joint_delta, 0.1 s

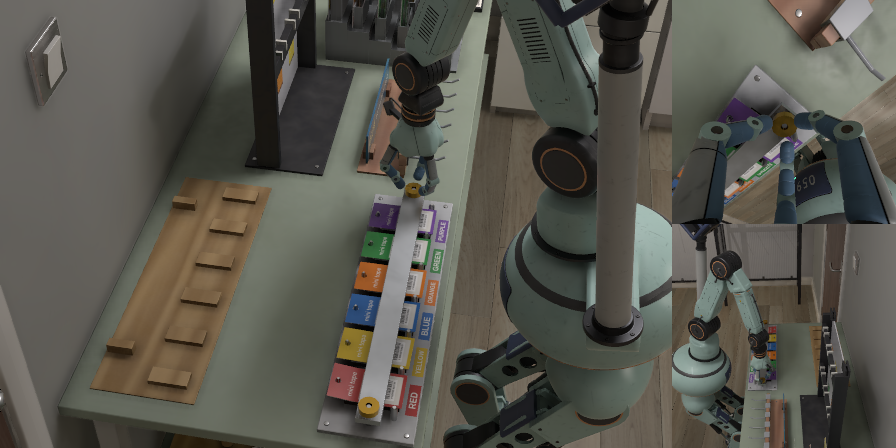R joints 27 12 142 13 19 128, 241 -135 869, 0 1 -100, -98 -21 0, 31, tips 0 -24 145, 22 9 145, -18 15 145. Torso joints 255. Base. Camera 104 1310 2121, 14 -72 -68, -98 -19 0

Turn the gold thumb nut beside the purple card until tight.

R504449493470557528504t500498500i502502501m497500501 B500500500
